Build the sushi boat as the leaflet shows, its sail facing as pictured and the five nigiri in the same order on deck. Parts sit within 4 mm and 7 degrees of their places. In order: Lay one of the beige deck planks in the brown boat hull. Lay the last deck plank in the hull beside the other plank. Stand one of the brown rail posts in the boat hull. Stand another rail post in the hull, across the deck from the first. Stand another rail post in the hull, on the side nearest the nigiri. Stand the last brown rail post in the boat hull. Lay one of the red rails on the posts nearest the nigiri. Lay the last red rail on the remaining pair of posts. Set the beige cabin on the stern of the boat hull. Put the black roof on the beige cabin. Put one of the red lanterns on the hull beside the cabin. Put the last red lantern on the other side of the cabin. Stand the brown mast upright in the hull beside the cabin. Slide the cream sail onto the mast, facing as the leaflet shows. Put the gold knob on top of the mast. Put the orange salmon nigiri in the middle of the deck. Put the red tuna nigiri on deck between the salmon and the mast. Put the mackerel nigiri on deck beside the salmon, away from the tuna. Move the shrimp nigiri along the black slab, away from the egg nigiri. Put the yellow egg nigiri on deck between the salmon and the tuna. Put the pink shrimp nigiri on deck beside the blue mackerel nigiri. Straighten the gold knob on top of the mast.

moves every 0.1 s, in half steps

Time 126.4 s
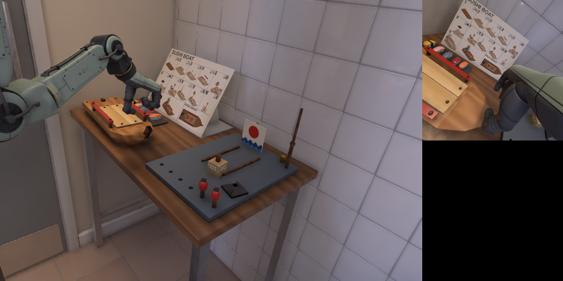C528 R454599478496600507573498568033t521520632i521592634m508553589r487548580e404561374

R585500454500498500500
R585500454502496500500
R585498454502496500500
R585498454500496500500
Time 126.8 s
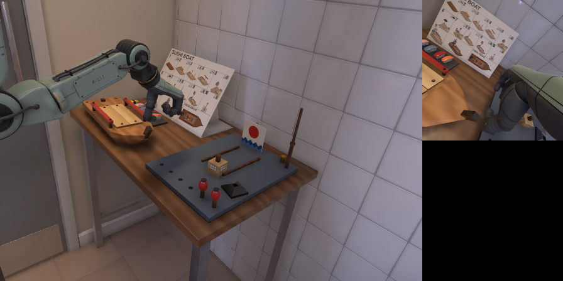C528 R473598468495600508571498570033t521520632i521592634m508553589r487548580e401561375

R587498454500496500500
R589498452500496502500
R593500449500496502500
R597498449500496500500
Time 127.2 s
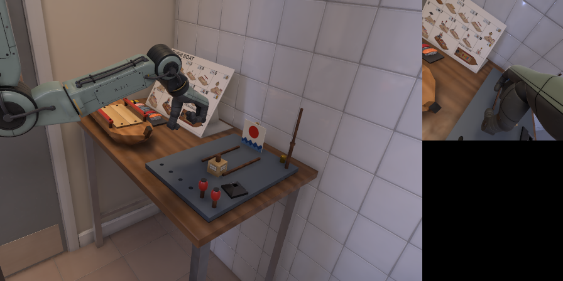C528 R493598456493599509568499573033t521520632i521592634m508553589r487548580e407561382

R598498447500496500500
R596500447500496502500
R596504447500496502500
R580522458500496502500
